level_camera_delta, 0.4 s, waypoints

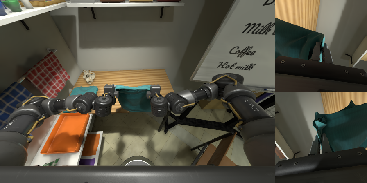R 96 438 412, 0 40 92, 0 92 -40, 7. L -153 438 414, 0 40 92, 0 -92 40, 8. Base. Head 0 49. Camera 829, 0 75 66, 100 0 0

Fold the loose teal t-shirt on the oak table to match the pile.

R500554486484500500497 L499554487484500500499 B500500500
